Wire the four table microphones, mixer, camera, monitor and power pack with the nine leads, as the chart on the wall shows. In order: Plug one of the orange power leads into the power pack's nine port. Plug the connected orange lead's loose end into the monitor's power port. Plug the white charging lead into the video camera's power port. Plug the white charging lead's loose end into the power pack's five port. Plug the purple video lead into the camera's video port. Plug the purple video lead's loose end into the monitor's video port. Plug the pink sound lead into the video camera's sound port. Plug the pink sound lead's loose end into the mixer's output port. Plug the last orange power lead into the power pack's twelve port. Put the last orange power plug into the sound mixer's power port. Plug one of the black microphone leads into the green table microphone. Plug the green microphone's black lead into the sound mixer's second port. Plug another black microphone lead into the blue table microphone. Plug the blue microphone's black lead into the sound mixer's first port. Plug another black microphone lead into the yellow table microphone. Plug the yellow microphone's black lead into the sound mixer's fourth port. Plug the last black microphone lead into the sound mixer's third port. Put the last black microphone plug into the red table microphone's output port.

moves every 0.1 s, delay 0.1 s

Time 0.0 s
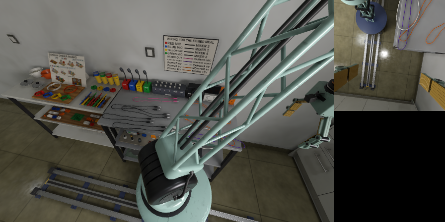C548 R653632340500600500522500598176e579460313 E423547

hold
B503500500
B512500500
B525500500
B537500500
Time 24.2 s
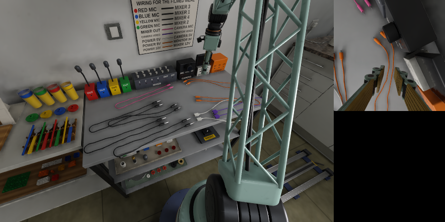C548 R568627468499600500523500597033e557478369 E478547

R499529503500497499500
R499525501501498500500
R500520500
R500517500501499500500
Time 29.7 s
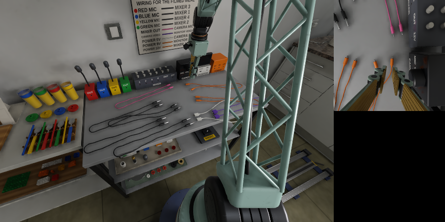C548 R543625453498600505482495598020e544468357 E478547

R493498500
R499500500
hold
hold
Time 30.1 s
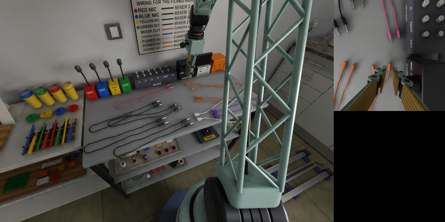C548 R538624453497600504481495598020e542467356 E478547

R502507501500499501500
R504515503
R504523504500498500500
R503526502501497500500
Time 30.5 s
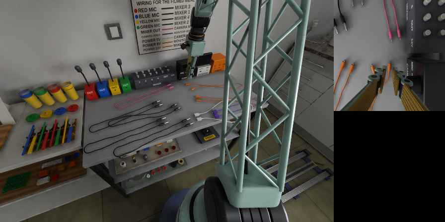C548 R539627454496600504480495598020e543469358 E478547

R502526501501497500500
R501523501501497500500
R500520501
R500517500
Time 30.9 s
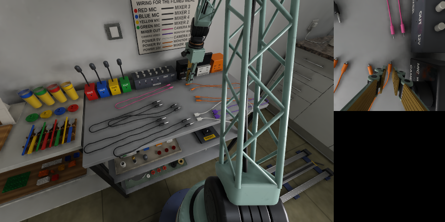C548 R540639455496600504476495597020e544474365 E478547

R500512500
R500509500500500500500
R500504499
hold
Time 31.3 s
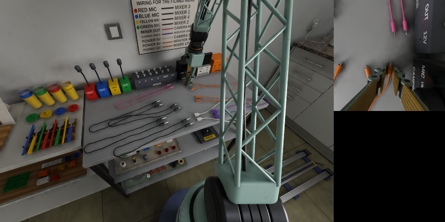C548 R540644455496600504475495597020e544476368 E478547

R500503499500500500480
hold
hold
hold
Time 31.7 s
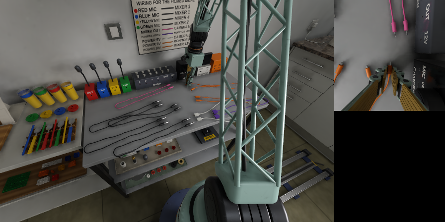C548 R540644455497600504475495597012e544476368 E478547

hold
hold
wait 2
R500493500
R501483499500501501500
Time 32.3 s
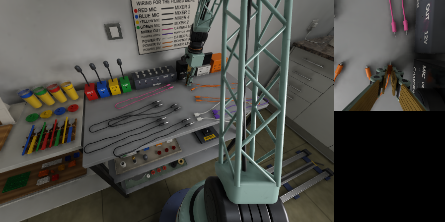C548 R540644455496600504475495597011e544476368 E478547

R504472498500506500500
R509467499499511500500
R517468503499515500500
R525474506499517500500
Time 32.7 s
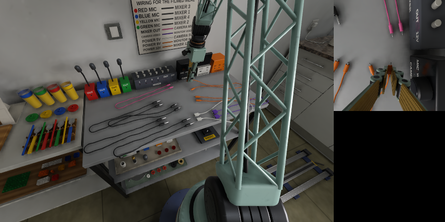C548 R542633454496600505484494599011e545471361 E478547

R532482509498518500500
R536488511498518500500
R537495513499518499500
R538498513500518499500
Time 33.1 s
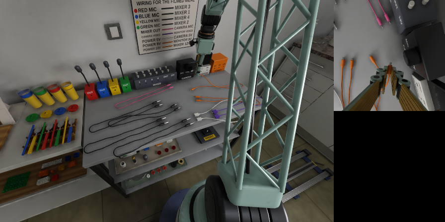C548 R555624458497600504511497599011e551470360 E478547

R538500513500518499500
R538501513500518499500
R537501513500518499500
R537500513500518499500
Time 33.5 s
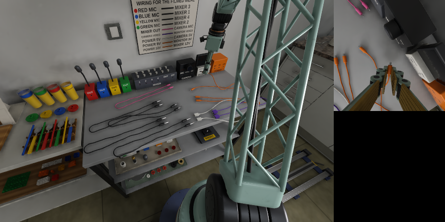C548 R572624463497600503538498592011e560474363 E478547

R537500513500518499500
R537502513500518499500
R537501513500518499500
R537501513500518499500
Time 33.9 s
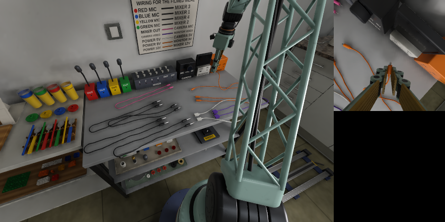C548 R588624469498600503562499578011e568479368 E478547

R537502515500518499500
R535503516500518499500
R532508519500518499500
R528511522501517499500
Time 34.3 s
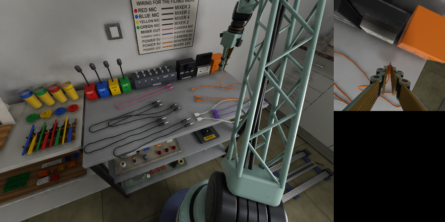C548 R604625475498600502582501558011e577486373 E478547

R519515524501515499500
R510516523501512499500
R501516520501507499500
R497514516
